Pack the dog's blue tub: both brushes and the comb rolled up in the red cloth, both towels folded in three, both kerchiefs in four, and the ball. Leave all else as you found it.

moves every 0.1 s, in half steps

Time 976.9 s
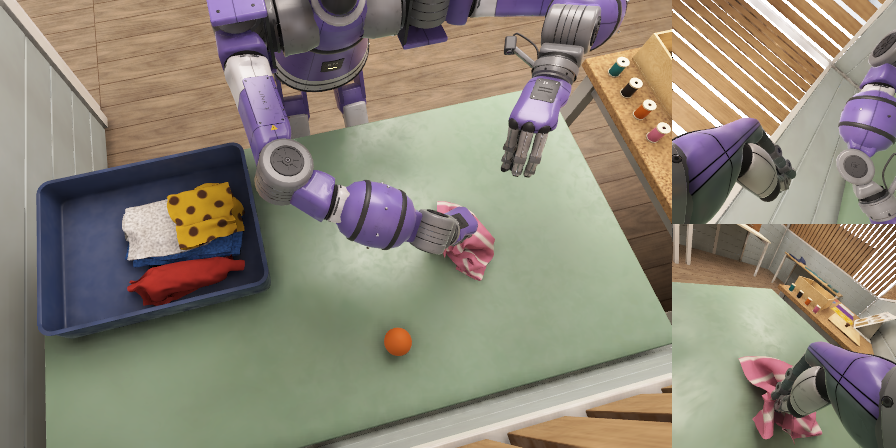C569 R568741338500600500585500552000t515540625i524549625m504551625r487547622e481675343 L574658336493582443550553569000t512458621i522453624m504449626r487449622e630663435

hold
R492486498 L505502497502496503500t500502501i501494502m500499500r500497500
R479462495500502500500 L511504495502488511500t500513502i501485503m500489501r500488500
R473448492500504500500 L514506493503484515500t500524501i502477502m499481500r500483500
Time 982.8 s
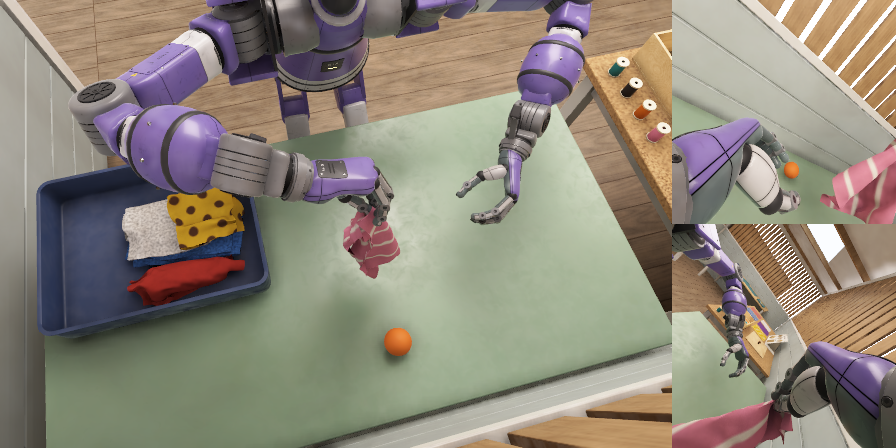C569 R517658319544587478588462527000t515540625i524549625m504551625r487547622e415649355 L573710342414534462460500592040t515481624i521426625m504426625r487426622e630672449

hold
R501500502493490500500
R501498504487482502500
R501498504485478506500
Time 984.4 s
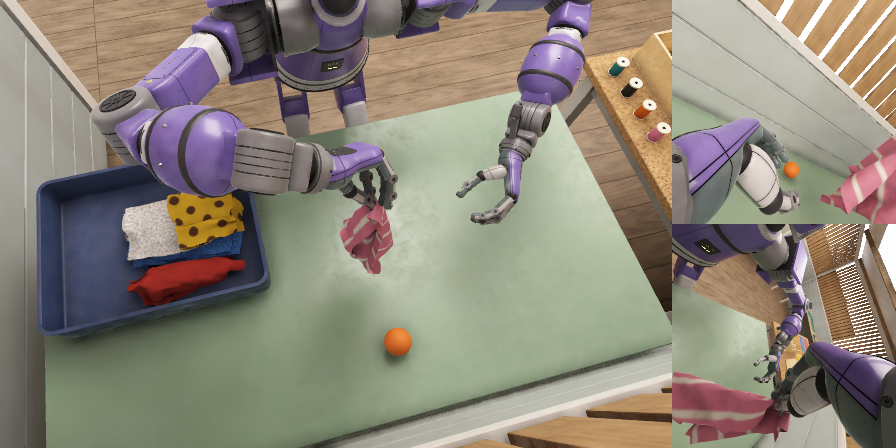C569 R518657322546582467561497579000t515541625i524549625m504551625r487547622e427647350 L573710342414534463460500592040t515481624i521426625m504426625r487426622e630672449

R501498504482482510500
R501498504482482510500
R501498504484480508500
R501498504484480508500
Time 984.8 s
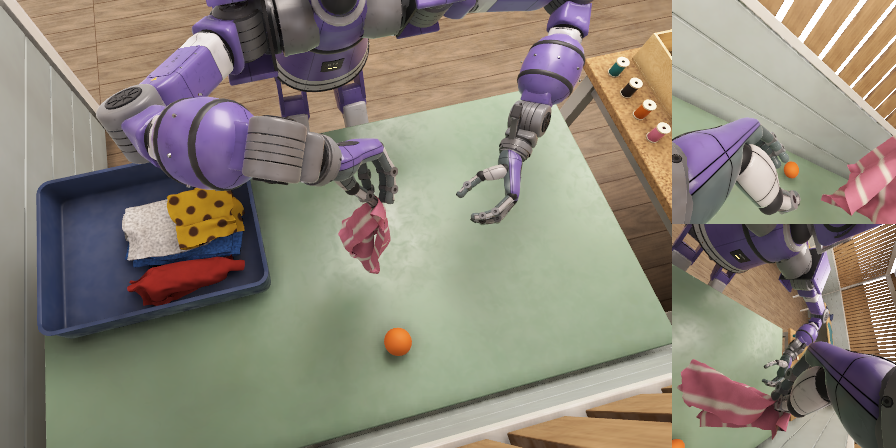C569 R518656323546581463549512586000t515541625i524549625m504552625r487547622e430645349 L573710342414534463460500592040t515481624i521426625m504426625r487426622e630672449

R501498504482482510500
R501498504482484510500
R502498503482482510500
R502498503482482510500
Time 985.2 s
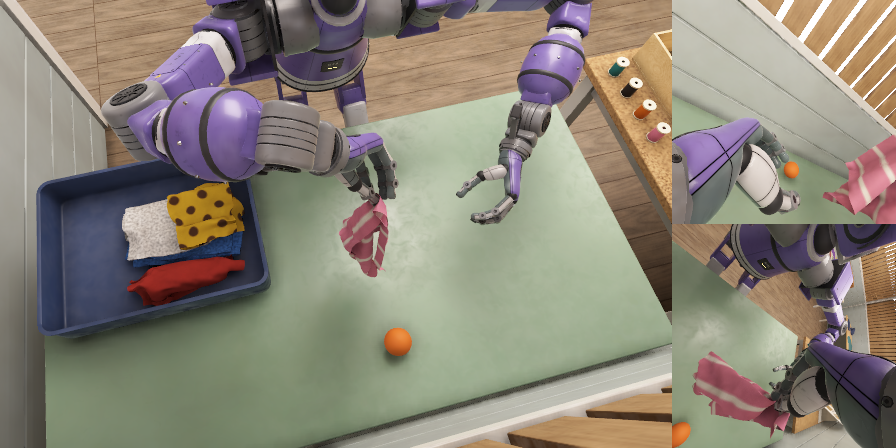C569 R518656323546579458536527590000t514541625i524549625m504552625r487547622e433642349 L573710343414534463460500592040t515481624i521426625m504426625r487426622e630672449

R501498504481482511500
R501498504481484511500i495486494
R501498504482484510500
R501498504482484510500i496485493
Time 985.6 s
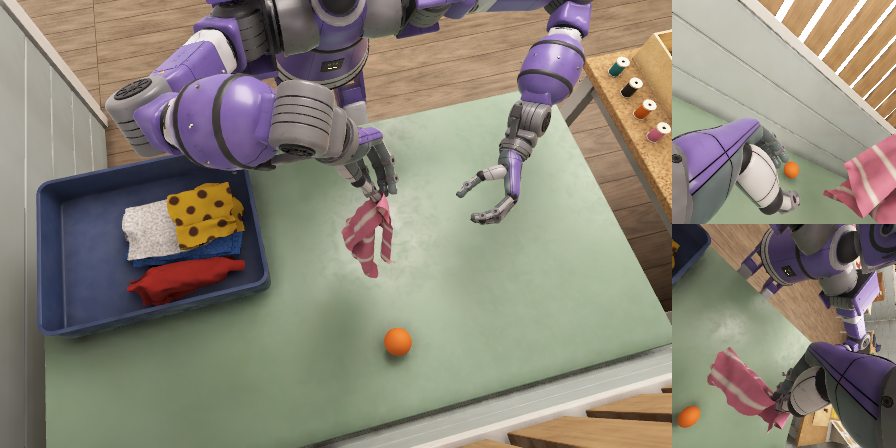C569 R518655324546576453522541588000t513542625i521550626m504552625r487547622e435640349 L573710342414534463460500592040t515481624i521426625m504426625r487426622e630672449

R501498504481482511500
R501498504481484511500
R501500504482486510500m501490496
R501500502489490505500
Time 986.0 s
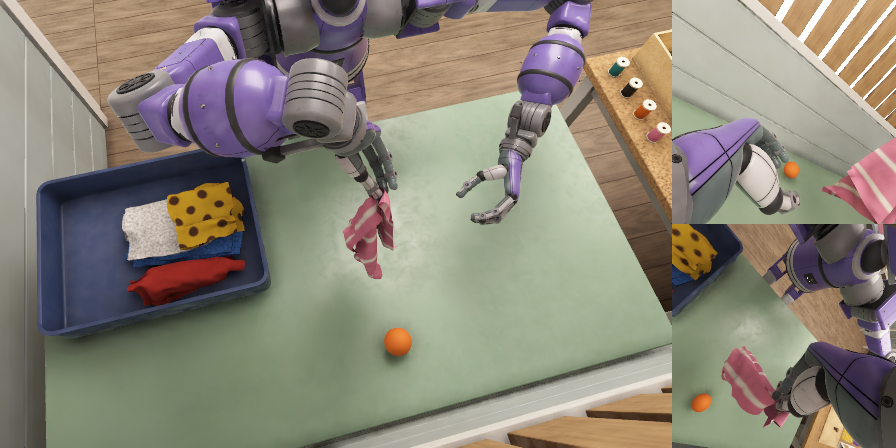C569 R519655325546572448507555583000t514542625i522550626m504553626r487547622e437637349 L573710342414534463460500592040t515481624i521426625m504426625r487426622e630672449

hold
hold
hold
hold
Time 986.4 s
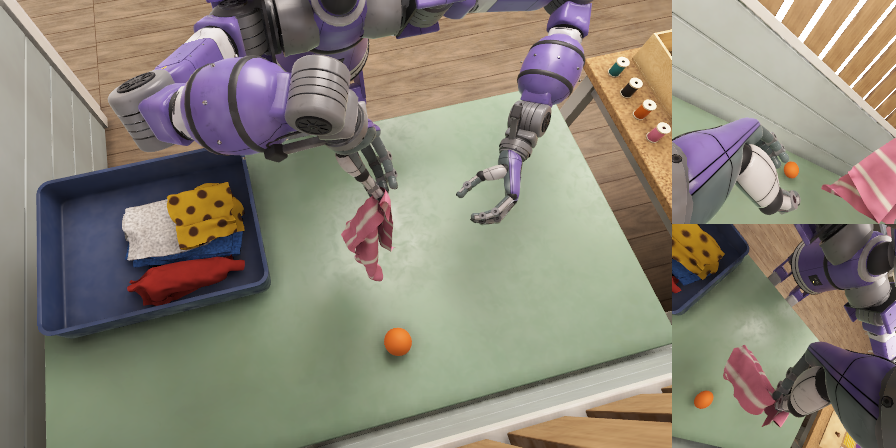C569 R519655325546572448506556583000t514542625i522550626m504553626r487547622e437637349 L573710342414534463460500592040t515481624i521426625m504426625r487426622e630672449

hold
hold
hold
hold
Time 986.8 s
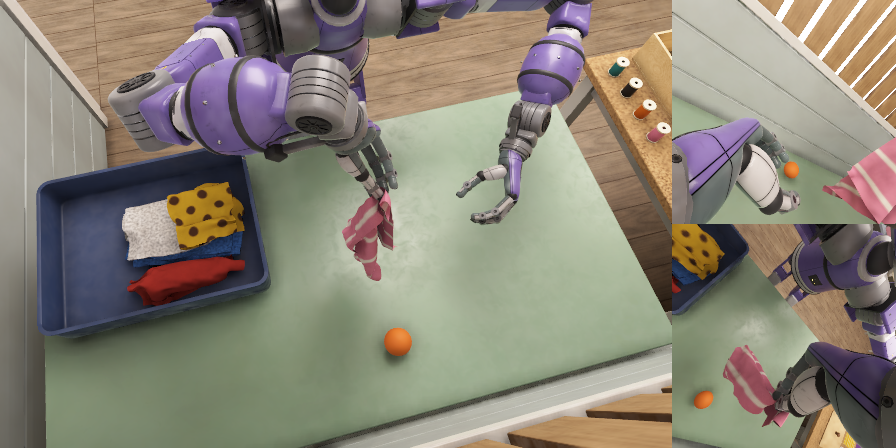C569 R519655325546572448506556583000t514542625i522550626m504553626r487547622e437637349 L573710342414534463460500592040t515481624i521426625m504426625r487426622e630672449

hold
hold
hold
hold
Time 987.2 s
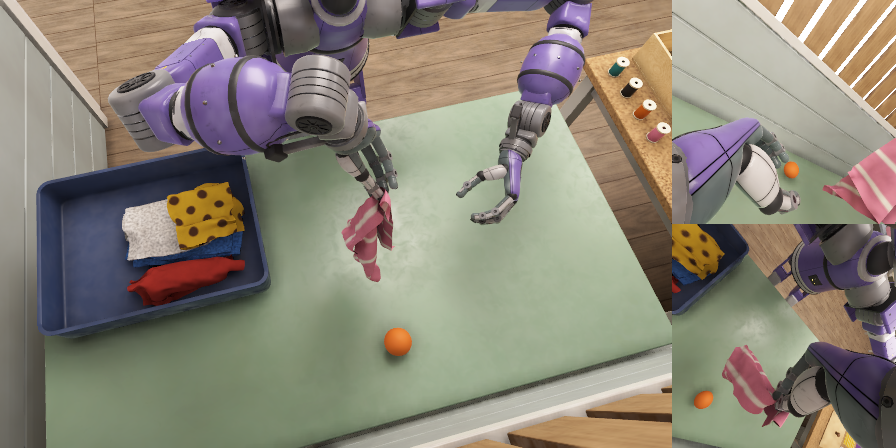C569 R519655325546572448506556583000t514542625i522550626m504553626r487547622e437637349 L573710342414534463460500592040t515481624i521426625m504426625r487426622e630672449

hold
hold
hold
hold
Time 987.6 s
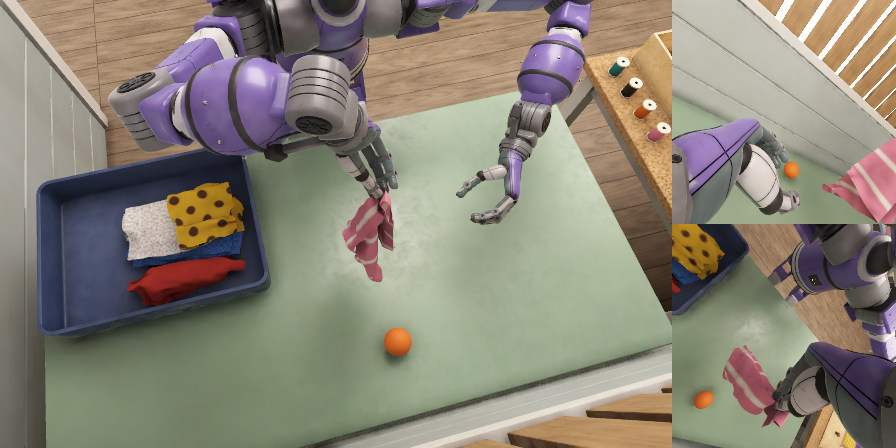C569 R519655325546572448506556583000t514542625i522550626m504553626r487547622e437637349 L573710342414534463460500592040t515481624i521426625m504426625r487426622e630672449

hold
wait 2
R501500504497498502500 L496498498499504498500
R501500509495496503500 L494496494498506497500
R502500511497494502500 L493494493499510496500
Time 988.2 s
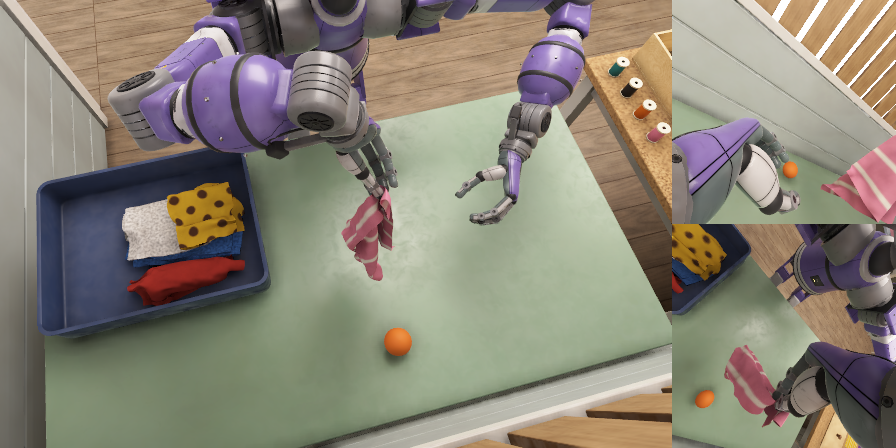C569 R519655325546571447504558582000t514542625i522550626m504553626r487547622e437637349 L572710342414535464462502592040t515481624i521426625m504426625r487426622e630672448

R502500511497494502500 L493494493501512494500e503492483
R502500513495492503500 L491494490501514494500e504496481
R505504518494490506500 L486492490501518494500e504492473
R506494523491488504500 L487482487498520494500e503480469
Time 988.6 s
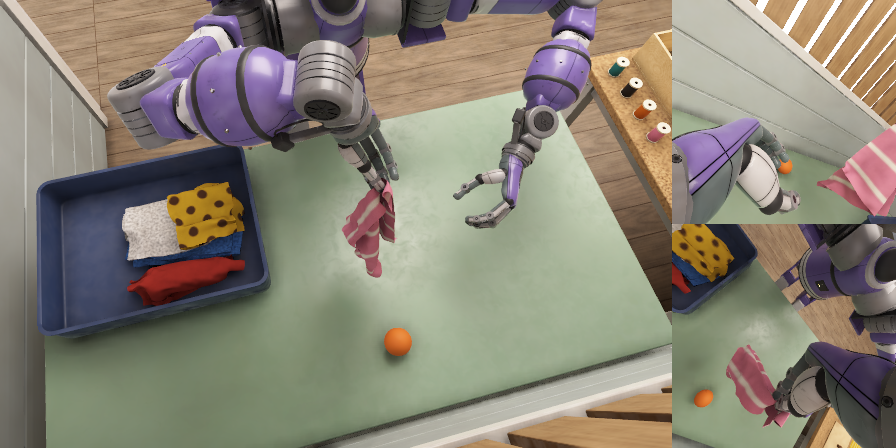C569 R520654329547571448498561580000t514542625i522550626m504553626r487547622e438635350 L570708340412538473472503596040t515481624i521426625m504426625r487426622e630670443

R503504519493488504500 L484492487499520496500e503484464
R502500518493490504500 L483492485499520496500
R503498519493490504500 L483488485501522497500
R503500519493490504500 L484488487500522500500
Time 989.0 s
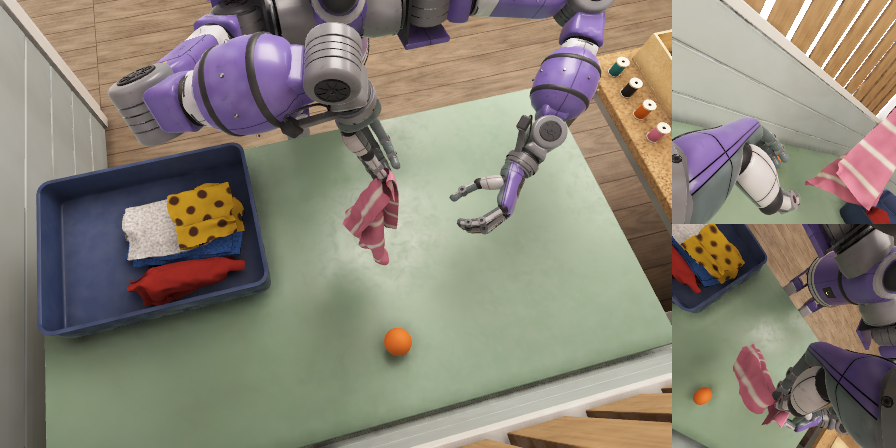C569 R521655333549570448489565575000t514542625i522550626m504553626r487547622e438634350 L566706338410541488488503599040t515481624i521426625m504426625r487426622e630667435

R504500517495492503500 L484490487501520502500
R503500515496492501500 L481492486502520503500
R503500515496490501500 L484492487502522503500
R502500513495492503500e499492506 L485492488501522504500
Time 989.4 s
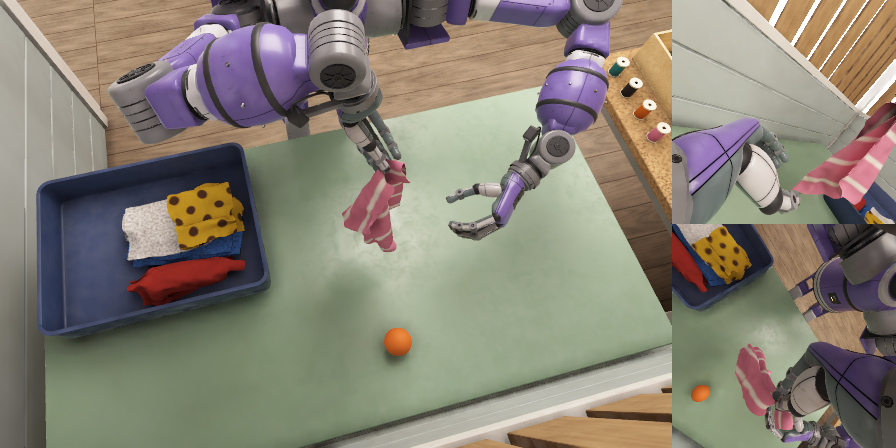C569 R521655336552568448483567572000t514542625i522550626m504553626r487547622e439634350 L563704336408539503504502600040t515481624i521426625m504426625r487426622e629665426

R502500513495494503500e502490506 L485492488502520506500
R502500513497494502500e501494504 L487494487503520508500
R503500512498494501500 L487492487503518508500
R502502511498494501500 L485494488503518508500
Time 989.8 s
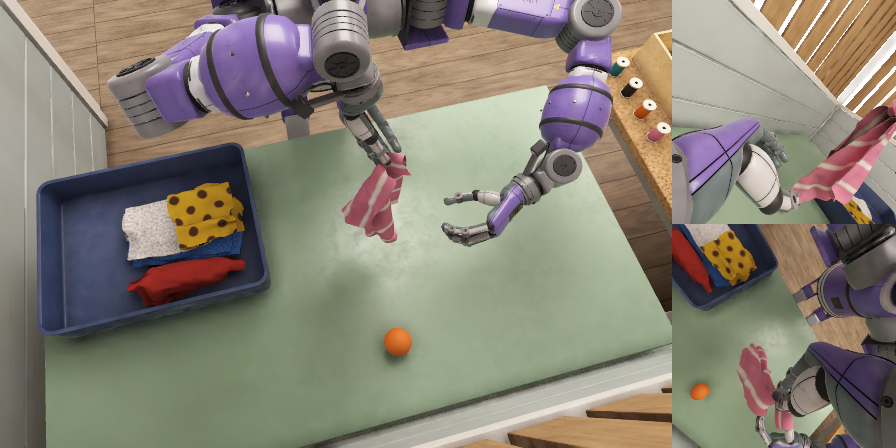C569 R522655339553568449478569569000t514542625i522550626m504553626r487547622e439632351 L559702334408534518519501598040t515481624i521426625m504426625r487426622e627666417

R502500511497494502500 L486494490503520508500e485500457
R501500509497494502500 L488496489504520509500e484500458
R500500507 L488496489505518511500e482500459
R500500507499498498500 L489496491505518511500e481506457
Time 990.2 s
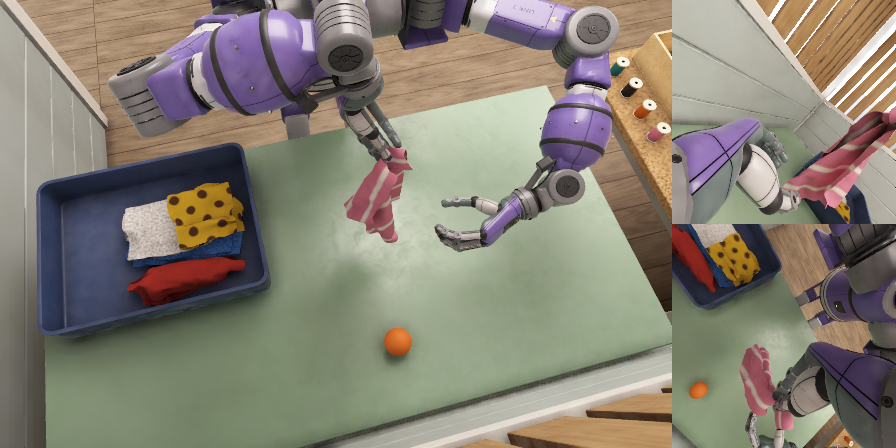C569 R522655341554567449475570567000t514542625i523550626m504553626r487547622e439631352 L557701332409527532533500594040t515481624i521426625m504426625r487426622e623666407

R500500507497496499500 L489496491503516512500
L491498494503510508500
hold
hold
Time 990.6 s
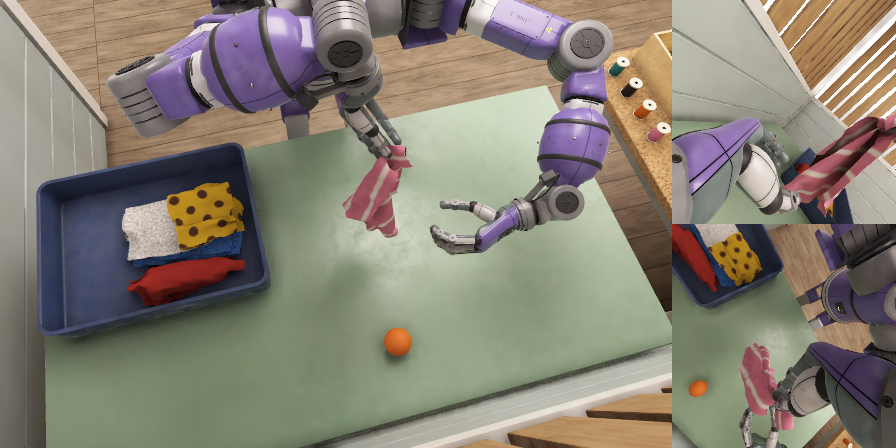C569 R522655342555567450474571565000t514542624i523550626m504553626r487547622e439631352 L555700331411521540541500591040t515481624i521426625m504426625r487426622e620668402

L500500500500500500500
L500500500
hold
hold
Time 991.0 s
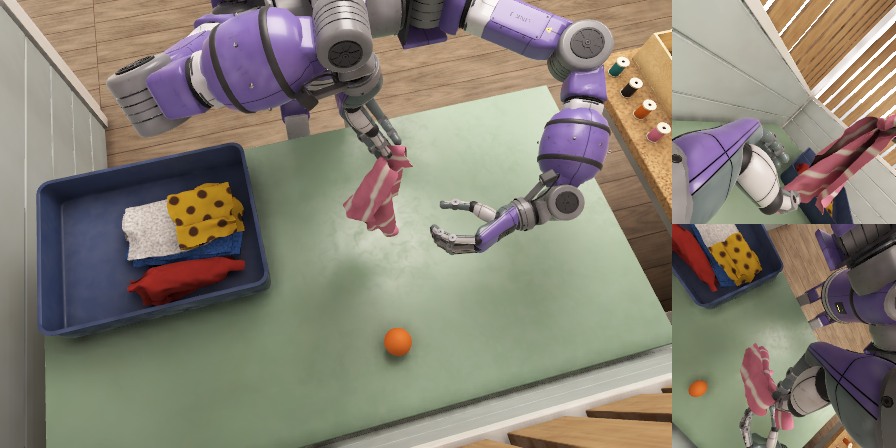C569 R522655342555567450474571566000t514542624i523550626m504553626r487547622e439631352 L555700331411521540541500591040t515481624i521426625m504426625r487426622e620668402

hold
hold
hold
hold
hold
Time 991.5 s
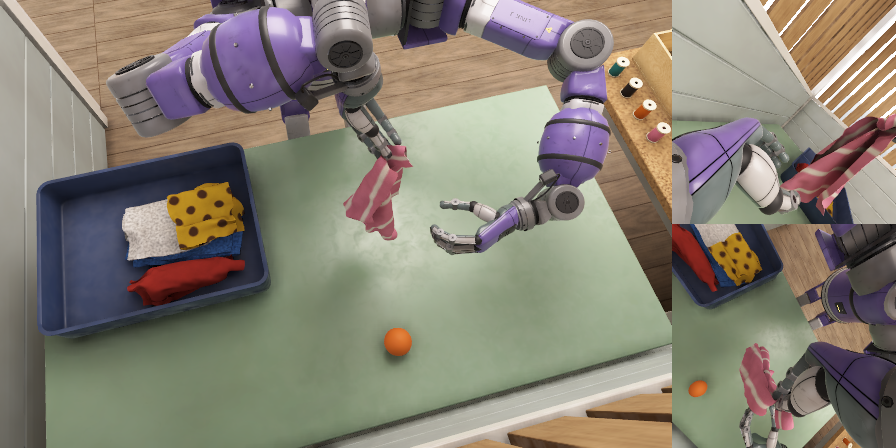C569 R522655342555567450474571566000t514542625i523550626m504553626r487547622e439631352 L555700331411521540541500591040t515481624i521426625m504426625r487426622e620668402

hold
hold
hold
hold
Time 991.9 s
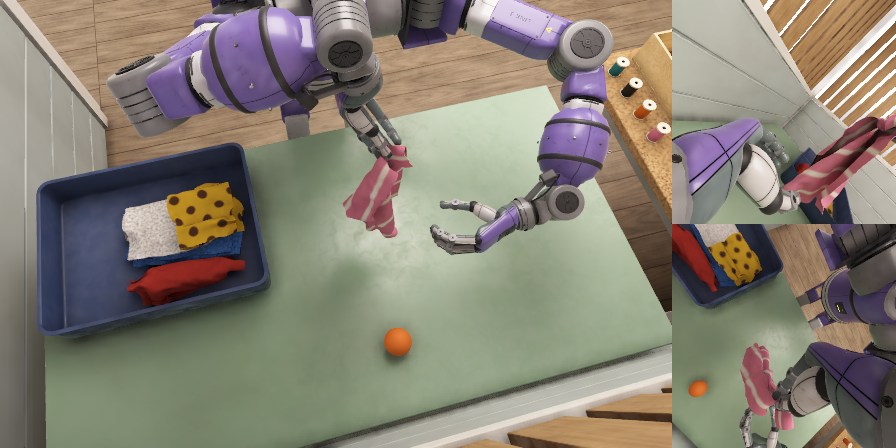C569 R522655342555567450474571566000t514542624i523550626m504553626r487547622e439631352 L555700331411521540541500591040t515481624i521426625m504426625r487426622e620668402

hold
hold
L498500511501490502500t500498500i500501500m500502500r500503500
L496502522501478502500i500500501m499500500
L496502527499474503500t501489498i500505499m500503499
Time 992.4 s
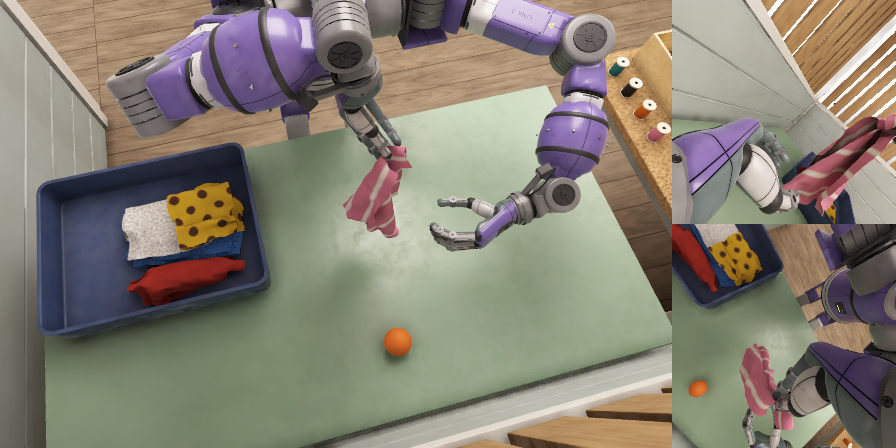C569 R522655342555567450474571566000t514542624i523550626m504553626r487547622e439631352 L554700333408520533533500594038t515480624i521426625m504427625r487428622e623668407

L495500528501474504500t500498500i500503500m500502500
L494502526501474504500t501492499i500505499m500503500
L491502526499474503500t500503501i500500501m500500501
L489502527501474502500t500495500i500503500m500501500
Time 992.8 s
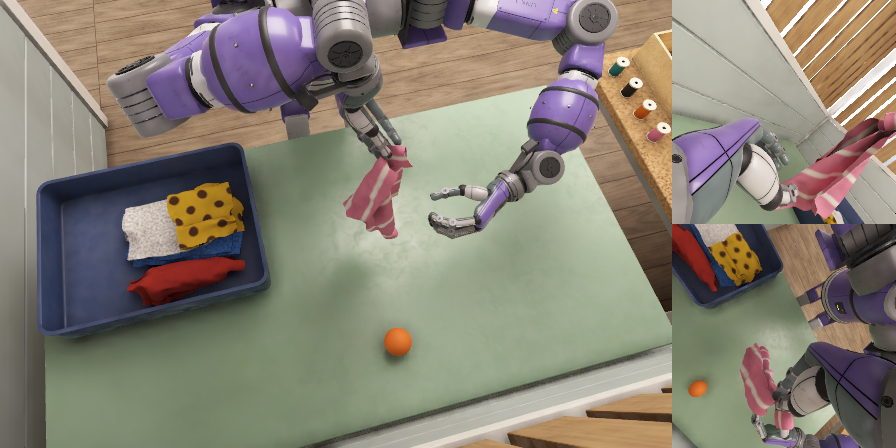C569 R522655342555567450474571566000t514542624i523551626m504553626r487547622e439631352 L553701337403518516517501599028t516473623i521430625m504429625r487428622e628669420

L489502527501474504500t499504501i500499500m500499500
L486502526499474506500
L482502527499476506500
L478500525499478506500t500502500
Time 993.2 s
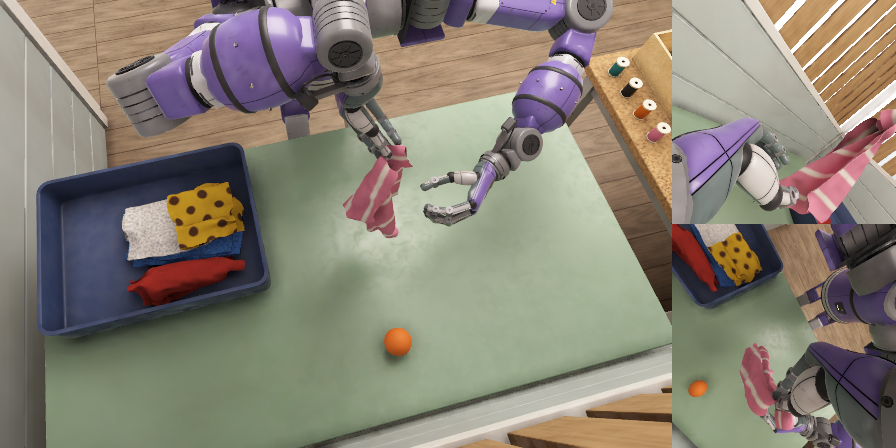C569 R522655342555567450474571566000t514542624i523551626m504553626r487547622e439631352 L550701343401515495495501600032t515476624i521430625m504429625r487429622e630674432

L473500521499480506500
L473502513501486504500m500501500
L475502510499490503500e496534512
L479500505499492503500e494536509
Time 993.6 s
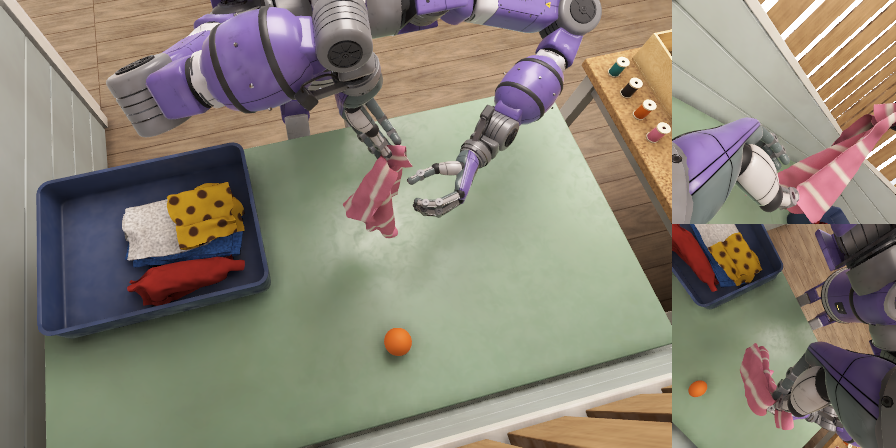C569 R522655342555567450474571566000t514542624i523551626m504553626r487547622e439631352 L544701346402512483483501599033t515477624i521430625m504429625r487429622e629681437

L481500503499494503500e495530503
L479502502e497514492
L480500499500498500500e499502484
L478498496500498500500
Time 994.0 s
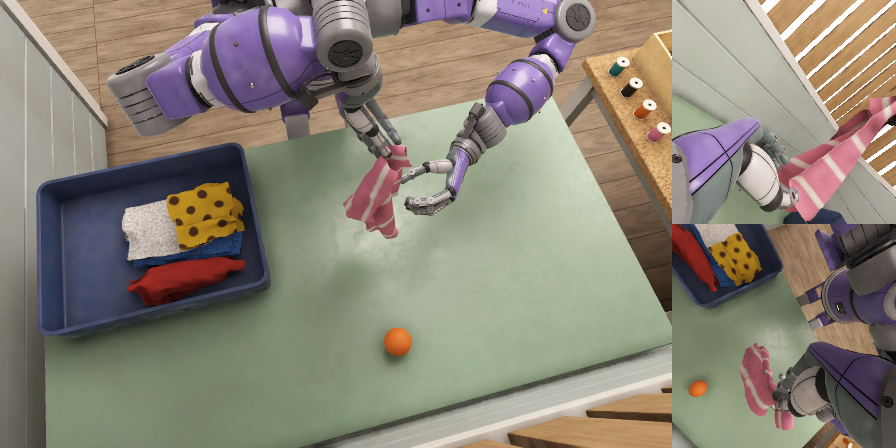C569 R522655342555567450474571566000t514542624i523551626m504553626r487547622e439631352 L540701347403510480480501598033t515477624i521430625m504429625r487429622e628685436

L475500495
L474500494
L474502494
L475502495
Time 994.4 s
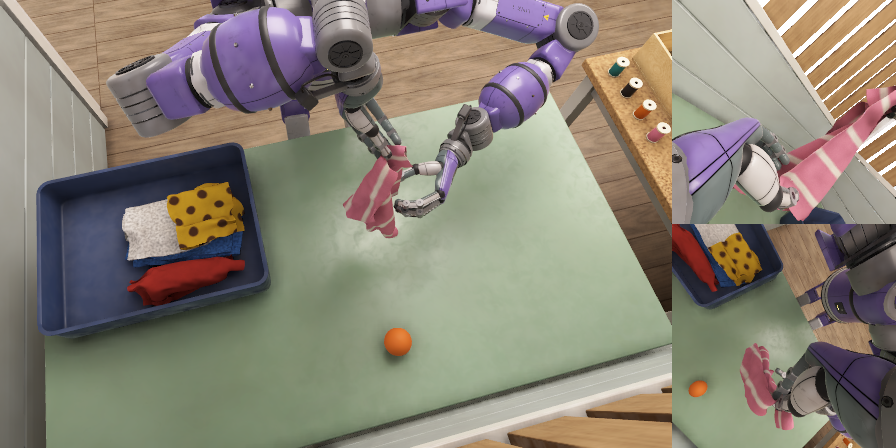C569 R522655342555567450474571566000t514542624i523551626m504553626r487547622e439631352 L534701345403510480480500598033t515477624i521430625m504429625r487429622e628684429

L474500494
L479500495
L489500498
hold
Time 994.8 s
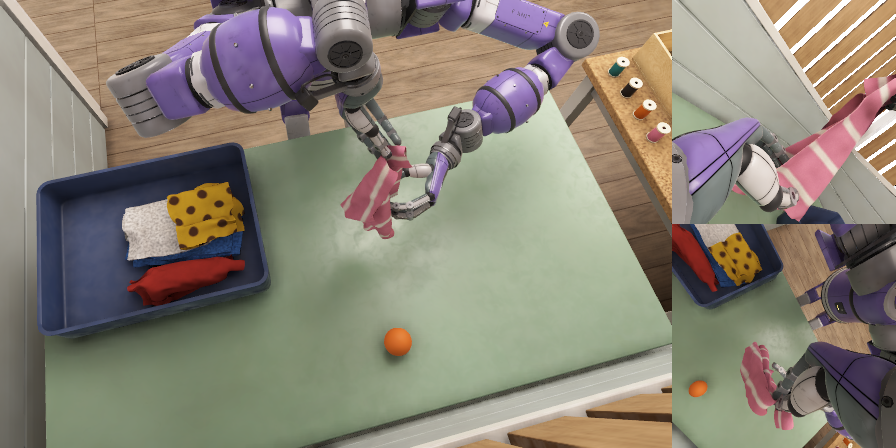C569 R522655342555567450474571566000t514542624i523551626m504553626r487547622e439631352 L530701344403510480480500598033t515477624i521430625m504429625r487429622e627684424

hold
hold
hold
hold
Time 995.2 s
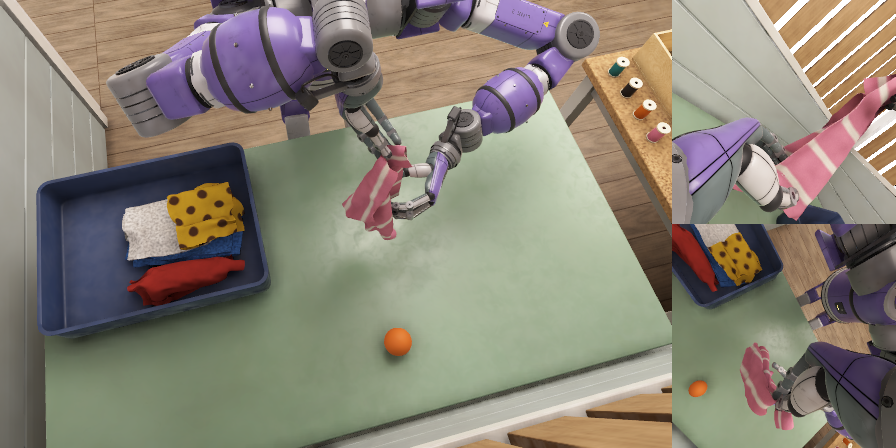C569 R522655342555567450474571566000t514542624i523551626m504553626r487547622e439631352 L530701344403510480480501598033t515477624i521430625m504429625r487429622e627684424

hold
hold
hold
hold
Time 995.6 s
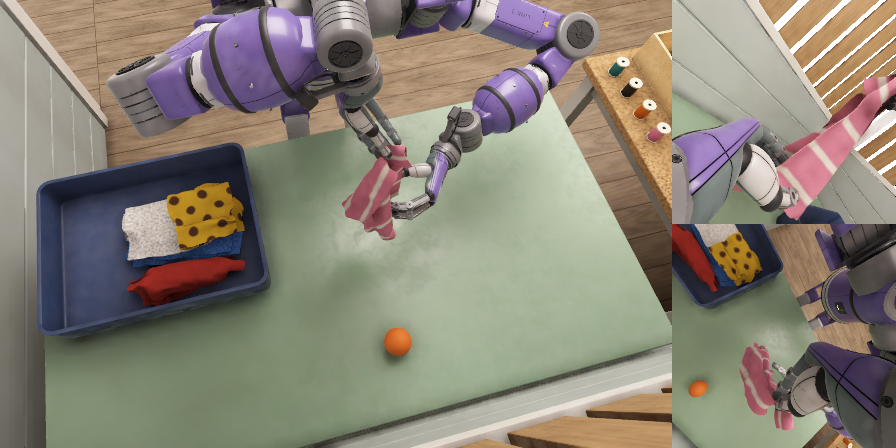C569 R522655342555567450474571566000t514542624i523551626m504553626r487547622e439631352 L530701344403510480480501598033t515477624i521430625m504429625r487429622e627684424

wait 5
Lt500497500i500502500m500503500r500504500
Lt500495500i500503500m500505500r500506500
Li500503500r500506500
Lt500496500i500503500m500505500r500506500
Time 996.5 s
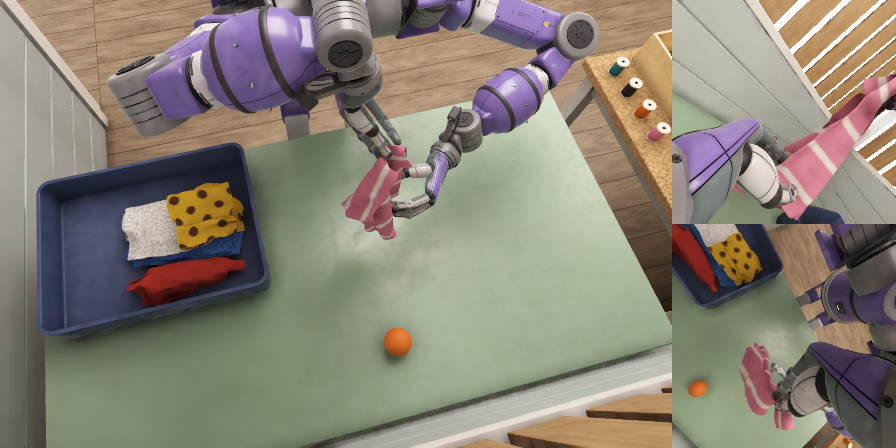C569 R522655342555567450474571566000t514542624i523551626m504553626r487547622e439631352 L530701344403510480480501598025t515473624i521432625m504434625r487434622e627684424

Lt500496500i500503500m500505500r500506500
Lt500496500i500503500m500505500r500506500
Lt500496500i500503500m500505500r500506499
Lt500496500i500503500m500505500r500506499
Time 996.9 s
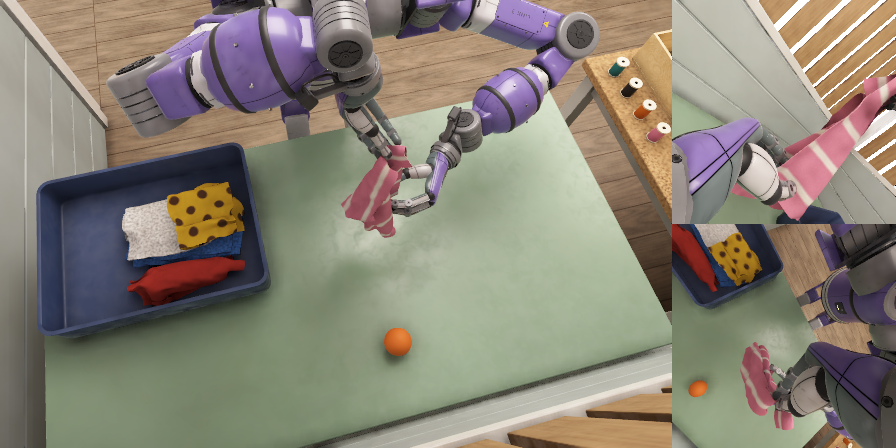C569 R522655342555567450474571566000t514542624i523551626m504553626r487547622e439631352 L530701344403510480480501598014t515468624i521436625m504441625r487442622e627684424

Lt500496500i500503500m500505500r500506500
Lt500496500i500503500m500505500r500505500
Lt500496500i500503500m500505500r500505500
Lt500496500i500504500m500505500r500506500
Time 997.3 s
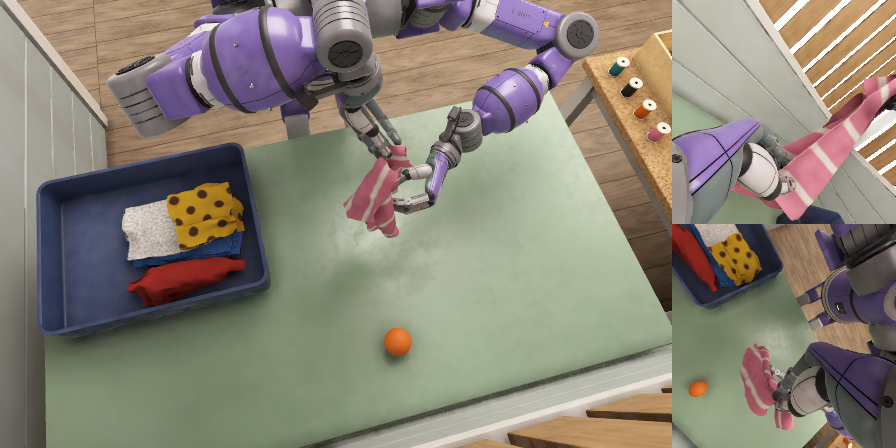C569 R522655342555567450474571566000t514542624i523551626m504553626r487547622e439631352 L530701344403510480480501598004t515463624i521440625m504447625r487449622e627684424

Lt500496500m500505500
Lt500495500i500504500m500505500
Lt500495500i500504500m500504500
Lt500495500
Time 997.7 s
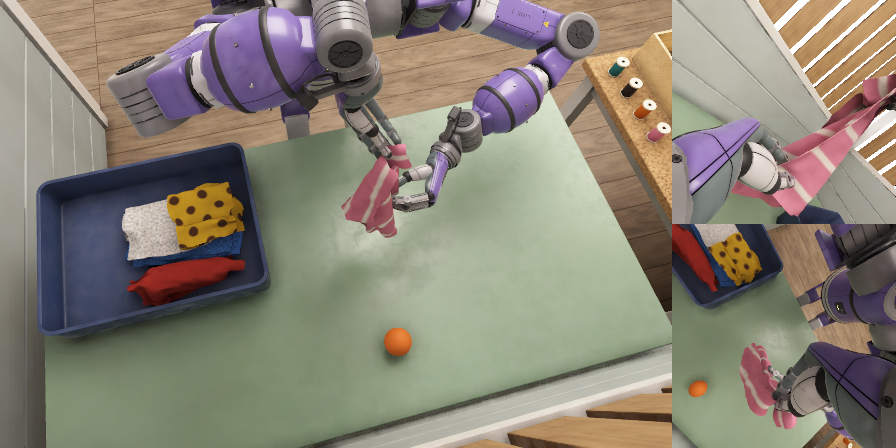C569 R522655342555567450474571566000t514542624i523551626m504553626r487547622e439631352 L530701344403510480480501598000t515460625i521445625m504451626r487453622e627684424

Lt500494499i500505500
Lt500493499
Lt499495499i500506499
Lt500498499i500507499
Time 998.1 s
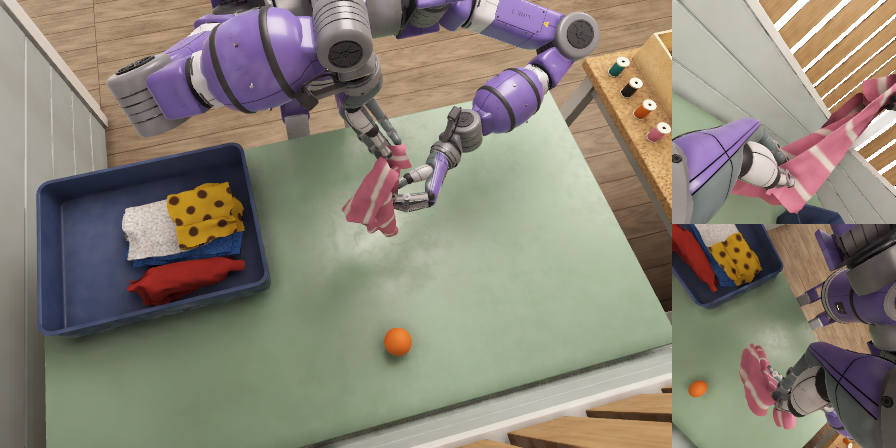C569 R522655342555567450474571566000t514542624i523551626m504553626r487547622e439631352 L530701344403510480480501598000t515459626i521446626m504451627r487453622e627684424

Li500507498
Lt500487497i500505498m500504498
Lt501476492i499509496m501506496
Lt502468488i498514494m501509495
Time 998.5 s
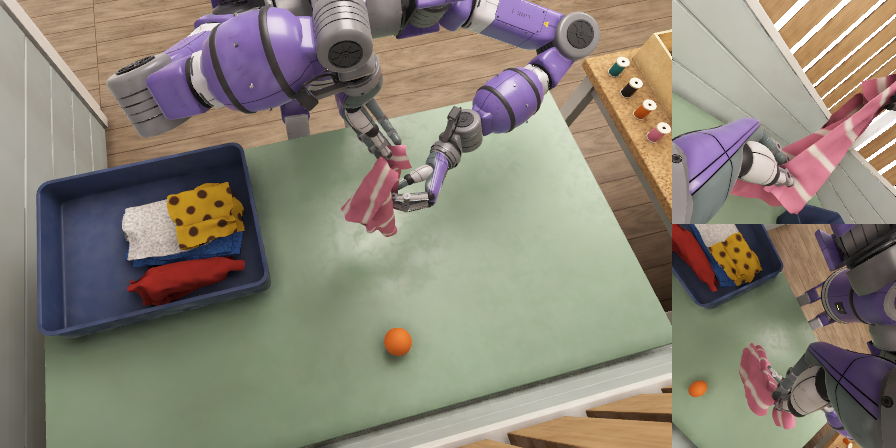C569 R522655342555567450474571566000t513543624i523551626m504553626r487547622e439631352 L530701344403510480480501598000t515458626i522447626m504451626r487453622e627684424

Lt503469487i498516493
L501500497
hold
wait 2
L500498500
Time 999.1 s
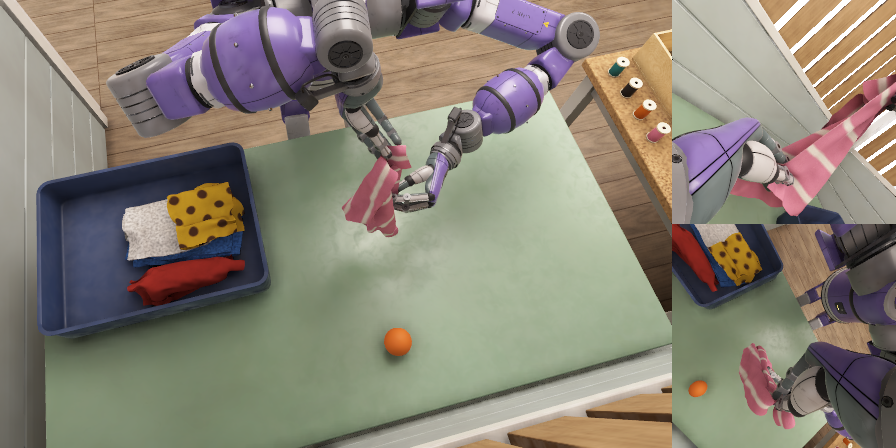C569 R522655342555567450474571566000t513543624i523551626m504553626r487547622e439631352 L530701344403510480480500598000t515456625i522446626m503452626r487453622e627684424

L499498498
hold
hold
hold
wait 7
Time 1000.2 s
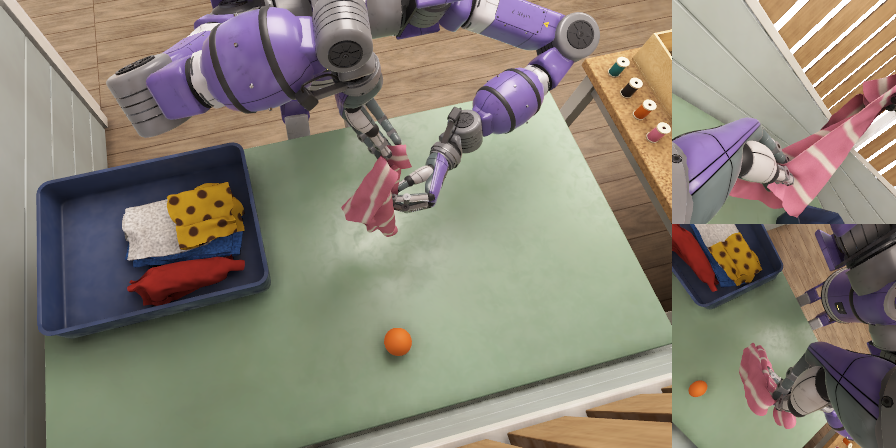C569 R522655342555567450474571566000t513543624i523551626m504553626r487547622e439631352 L530701344403510480480501598000t515456625i522446626m503452626r487453622e627683424

R494504494509508496500 L509494496496504493500
R488510489518514490500 L519486492491510490500
R485512486519516489500 L521482488489512488500
R487512487518516490500 L519482489489510488500
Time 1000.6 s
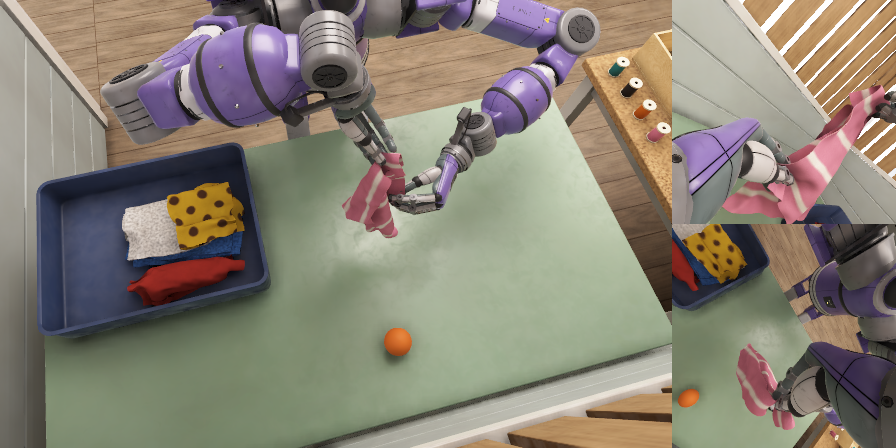C569 R520657340554569452485564576000t514542624i523551626m504553626r487547622e435635351 L533698342402517485487508599000t515456625i522446626m503452626r487453622e628683426

R488512489519516489500 L520482491489510488500
R488510486519516489500 L522482490491510487500
R488510486519516489500 L522480490491508487500
R489510488519516489500 L520478491489506488500
